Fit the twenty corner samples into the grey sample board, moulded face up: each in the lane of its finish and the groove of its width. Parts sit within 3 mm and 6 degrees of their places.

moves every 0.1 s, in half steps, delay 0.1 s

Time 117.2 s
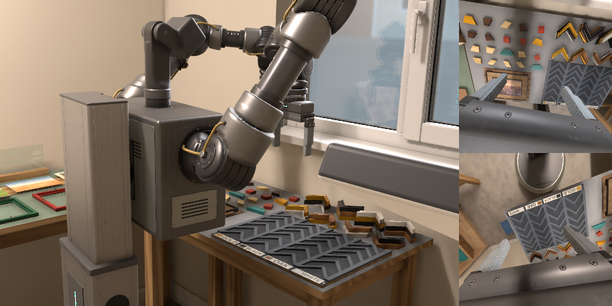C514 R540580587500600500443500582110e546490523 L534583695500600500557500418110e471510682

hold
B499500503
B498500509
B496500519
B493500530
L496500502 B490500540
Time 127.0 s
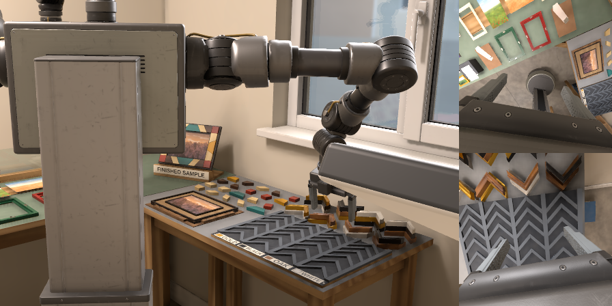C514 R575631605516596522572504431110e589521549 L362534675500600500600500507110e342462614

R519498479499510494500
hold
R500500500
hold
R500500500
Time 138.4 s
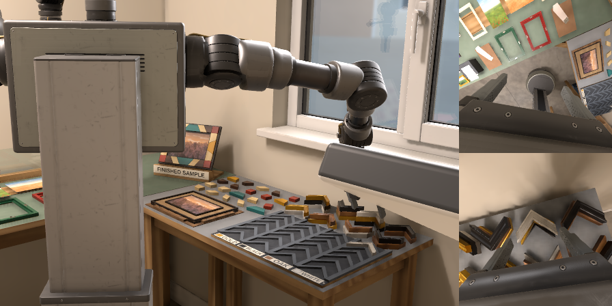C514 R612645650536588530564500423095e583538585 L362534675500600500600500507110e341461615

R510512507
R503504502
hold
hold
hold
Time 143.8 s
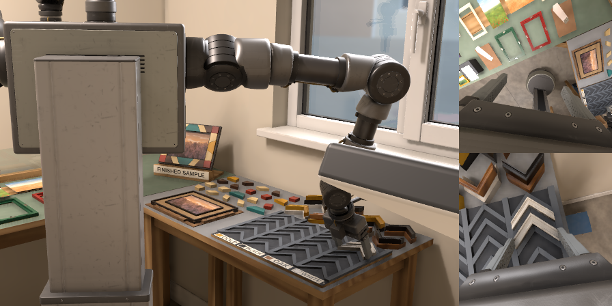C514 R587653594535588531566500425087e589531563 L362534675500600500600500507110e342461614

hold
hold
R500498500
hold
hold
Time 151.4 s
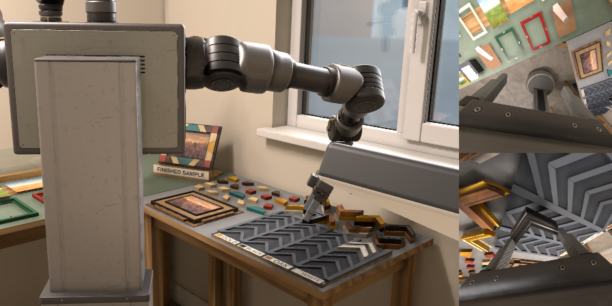C514 R558643638457590503494501400087e583540585 L362534675500600500600500507110e342462614

R433504443498400499500
R444508452498414499500
R456514462497432500500
R473518477499456502500
R486522489500478500500
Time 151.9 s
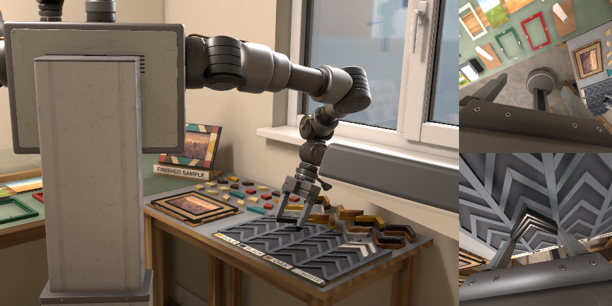C514 R544645626466590473562500421087e577542597 L362534675500600500600500507110e342462614

R495524496
R500522497
R501518498
R500512500
hold
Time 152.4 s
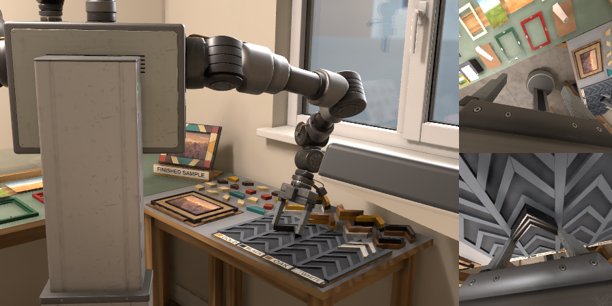C514 R543650625468590471566500425087e575545600 L362534675500600500600500507110e342462614

hold
hold
R500502500
R500504500
R500508500
R500510500
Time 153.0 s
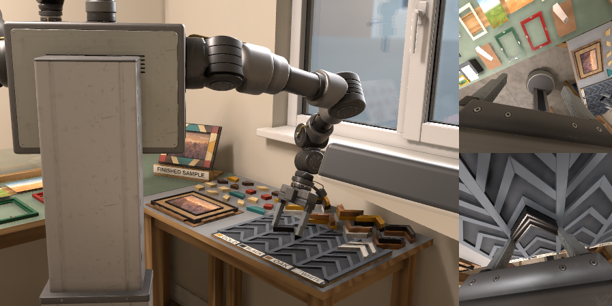C514 R543651625468590471566500425087e575546600 L362534675500600500600500507110e342462614

R500510500
R500508500
hold
hold
R500502500500500500510
R500502500500500500508
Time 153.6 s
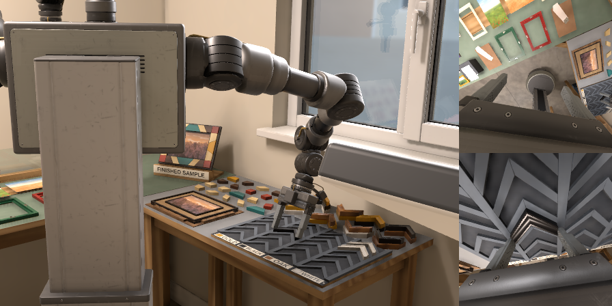C514 R543653625467590472566500425087e574547601 L362534675500600500600500507110e342461614

hold
hold
hold
hold
R498498499
hold
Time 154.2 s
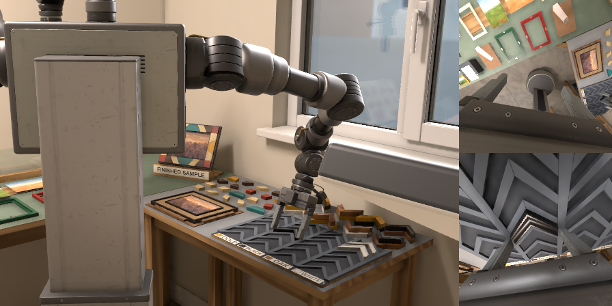C514 R543653625467590472566500425095e574547601 L362534675500600500600500507110e342462614

hold
hold
R500484500
R502470501
R504458505501500498500
R506454515504500495500
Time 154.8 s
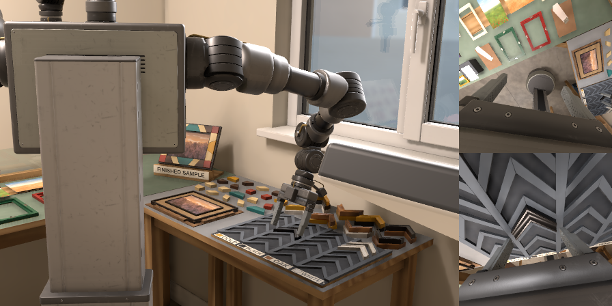C514 R543649625468590472566500425095e575545600 L362534675500600500600500507110e342461614

R520456540511498486500e506468502
R532462567519498479500e501468511
R545474592526498469500
R552484610531496466500
R559492621535496461500
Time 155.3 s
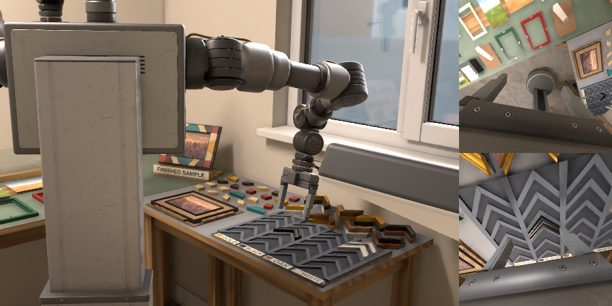C514 R550640640483597485567500426095e576539601 L362534675500600500600500507110e342462614

R561498625536496460500
R561500625536496460500
R559500623538496461500
R560500619538496461500
R558500612536496462500
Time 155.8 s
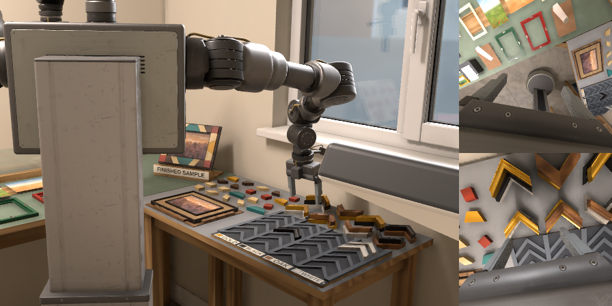C514 R565640670515598514569500428095e570539609 L362534675500600500600500507110e342462614

R546502591527498471500e473514529
R535506570521498479500e475512526
R522508540513498487500
R513510520
R507508508
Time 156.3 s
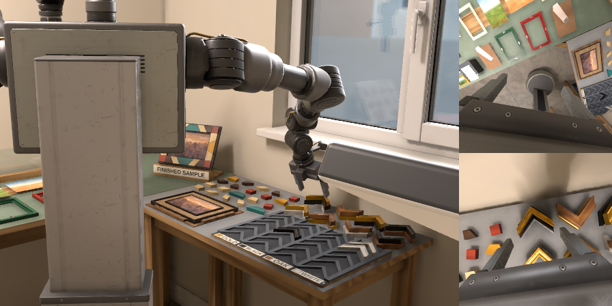C514 R574641688533589532571499429095e564542616 L362535675500600500600500507110e342461614

R503506502
hold
R500502500
hold
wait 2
R510512507
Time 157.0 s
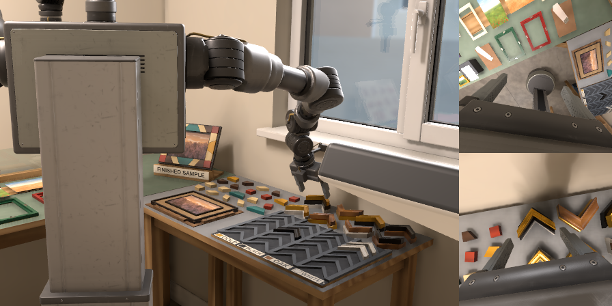C514 R575642688533589532571499429095e563544617 L362534675500600500600500507110e342461614

R516524515500502500500
R519530517
R513522515
R510512507
hold
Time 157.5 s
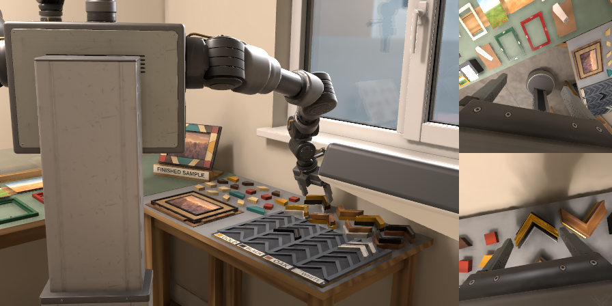C514 R578647692533589532570499429095e560547619 L362535675500600500600500507110e342461614

hold
hold
hold
R500500500501500498460
R500500500501500498460
R498500499500500500460
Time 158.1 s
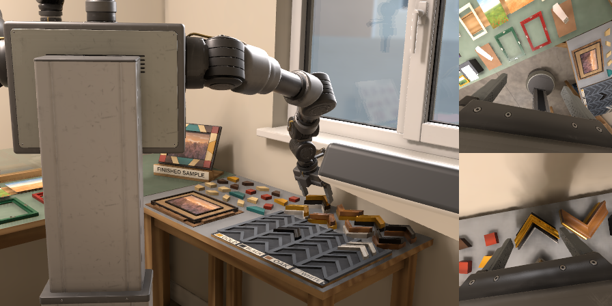C514 R578647692533589532570499429095e559548619 L362534675500600500600500507110e342461614

R500500500500500500460
R500500500500500500490
R500500500500500500490
R498500499500500500490
hold
hold
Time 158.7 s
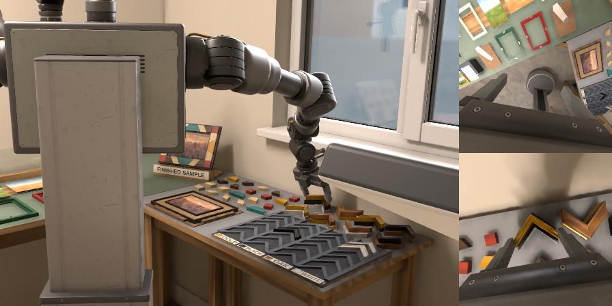C514 R578647692534588533570499429087e559548619 L362534675500600500600500507110e342461614

hold
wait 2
R496492495
R489484489
R475480476
R461480465
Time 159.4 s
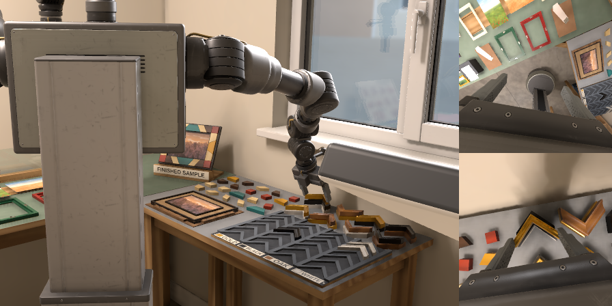C514 R577645690534588533570499429087e561547618 L362534675500600500600500507110e342461614

R444486448499502502500
R426490436499504502500
R417496427500504500500
R415498423500504500500
R415502423499504502500
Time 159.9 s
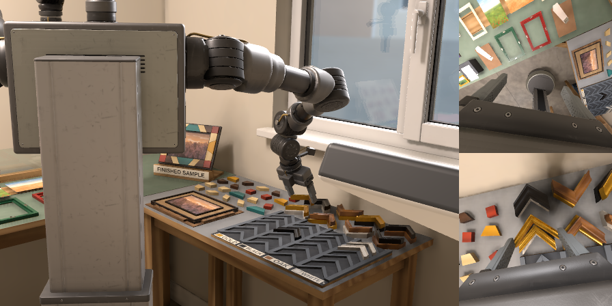C514 R561643676534588532569500427087e567544613 L362534675500600500600500507110e342461614

R416504426499506502500e491508508
R427510437
R443516449
R466522469498502499500
R482524484
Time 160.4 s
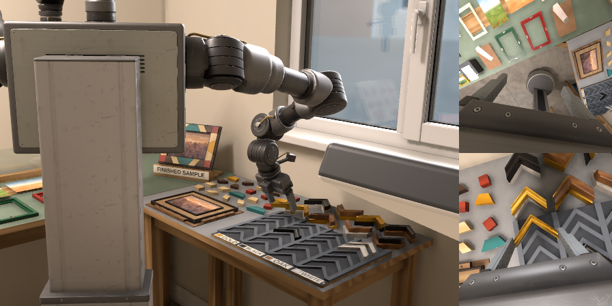C514 R544645660535588531567500425087e565546613 L362534675500600500600500507110e342461614

R494524495
R500524497
R501518498
R500512500
hold
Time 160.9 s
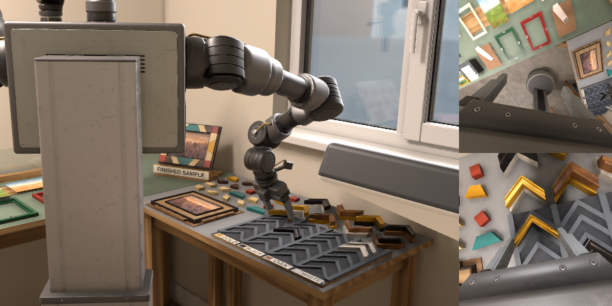C514 R543650659535588530566499425087e563550614 L362534675500600500600500507110e342461614

hold
hold
R500502500
R500504500
R500508500
R500510500
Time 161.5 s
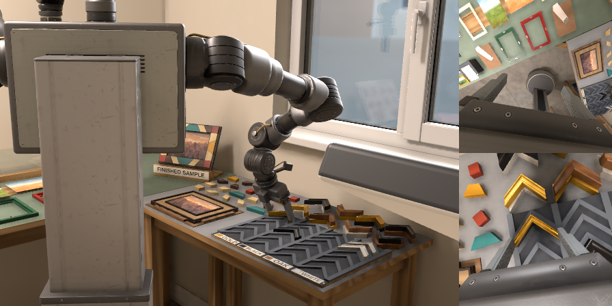C514 R543651659535588530566499425087e563551614 L362534675500600500600500507110e342461614

R500510500
R500508500502502501500
hold
hold
R500502500500500500510
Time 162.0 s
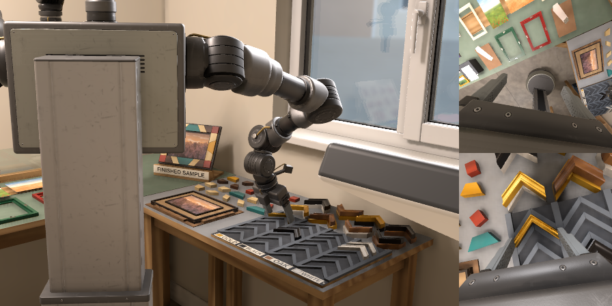C514 R543653659535588531566500424087e563552614 L362534675500600500600500507110e342461614

R500502500500500500508
hold
hold
hold
hold
R498488499
